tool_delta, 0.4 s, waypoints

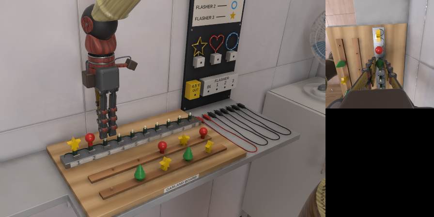R -135 423 720, 1 100 0, -57 1 82, 23. Camera 518, 2 45 89, 100 -5 0

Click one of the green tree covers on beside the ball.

R501500514500500500491
